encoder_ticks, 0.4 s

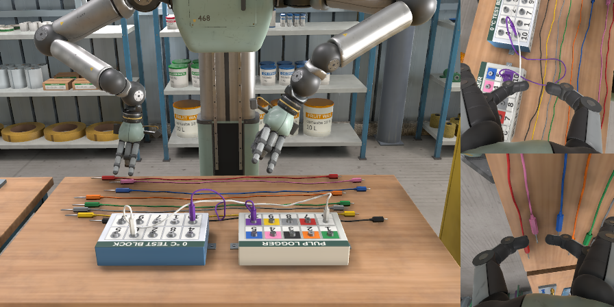R joints -8 69 -46 136 -63 -61 130, 193 -308 69, 10 -11 -99, 100 1 10, 24, tips 0 -22 129, 23 102 129, 0 20 130, -23 102 129. L joints 83 56 -114 125 -32 -10 152, 418 88 193, 14 -56 -82, -99 -12 -8, 25, tips 0 22 129, 23 -102 129, 0 -21 131, -23 -101 131. Torso joints 880. Base. Camera 1563 67 671, -92 -3 -38, -3 100 -2
1951,2836,1528,3597,1336,1351,3522,24,0,-22,129,23,102,129,0,20,130,-23,102,129,2993,2686,754,3471,1683,1930,3777,25,0,22,129,23,-102,129,0,-21,131,-23,-101,131,880,0,0,2048

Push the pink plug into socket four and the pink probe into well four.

1942,2834,1524,3583,1377,1349,3482,24,0,-23,129,23,102,130,0,20,130,-23,102,130,3032,2832,703,3573,1588,1887,3716,25,0,22,129,23,-103,130,0,-21,131,-23,-103,129,881,0,0,2048
